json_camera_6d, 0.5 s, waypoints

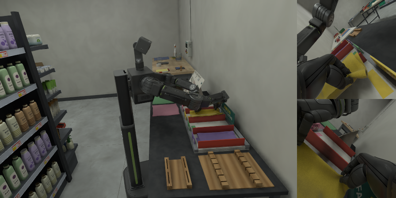R 556 76 1548, 10 84 54, 0 -54 84, 1, tips 13 26 104, 17 39 105, 3 39 105, -10 38 102, -24 40 92. L 392 101 1535, 9 98 18, 4 -18 98, 0, tips 13 -26 104, 18 -40 105, 4 -38 105, -10 -38 102, -24 -40 92. Base. Camera 782, -10 -93 -37
{"right": {"position": [0.556, 0.076, 1.548], "rotation": [-0.995, 0.082, 0.057, 0.004, -0.540, 0.842], "gripper": 0.001, "thumb": [0.013, 0.026, 0.104], "index": [0.017, 0.039, 0.105], "middle": [0.003, 0.039, 0.105], "ring": [-0.010, 0.038, 0.102], "little": [-0.024, 0.040, 0.092]}, "left": {"position": [0.392, 0.101, 1.535], "rotation": [-0.995, 0.081, 0.053, 0.038, -0.185, 0.982], "gripper": 0.000, "thumb": [0.013, -0.026, 0.104], "index": [0.018, -0.040, 0.105], "middle": [0.004, -0.038, 0.105], "ring": [-0.010, -0.038, 0.102], "little": [-0.024, -0.040, 0.092]}, "base": [0.000, 0.000, 0.000]}

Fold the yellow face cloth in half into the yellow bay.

{"right": {"position": [0.559, 0.095, 1.591], "rotation": [-0.995, 0.085, 0.055, -0.009, -0.617, 0.787], "gripper": 0.000, "thumb": [0.017, 0.058, 0.089], "index": [0.016, 0.023, 0.095], "middle": [0.004, 0.031, 0.100], "ring": [-0.010, 0.039, 0.102], "little": [-0.023, 0.040, 0.092]}, "left": {"position": [0.396, 0.117, 1.579], "rotation": [-0.995, 0.083, 0.046, 0.039, -0.078, 0.996], "gripper": 0.000, "thumb": [0.017, -0.058, 0.089], "index": [0.015, -0.021, 0.095], "middle": [0.004, -0.029, 0.100], "ring": [-0.010, -0.039, 0.102], "little": [-0.023, -0.040, 0.092]}, "base": [0.000, 0.000, 0.000]}
